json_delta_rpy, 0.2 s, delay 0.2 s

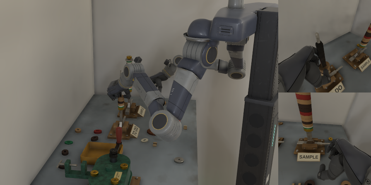R 500 -164 79, -5 50 -87, 100 9 -1, 25, tips 16 19 107, 16 74 107, 6 44 74, -10 41 66, -21 39 59. L 471 150 171, 8 -50 -86, -99 -15 0, 14, tips 17 -27 107, 18 -65 108, 7 -45 63, -10 -43 56, -22 -42 50. Base. Camera -434 1482 782, 49 -80 -34, -85 -52 1

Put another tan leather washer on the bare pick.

{"right": {"grip": 0.25}, "left": {"grip": 0.18, "thumb": {"thumb_x": 0.0, "thumb_y": 3.9, "thumb_z": 0.9}, "index": {"index_x": 0.3, "index_y": -4.2, "index_z": 1.2}}}
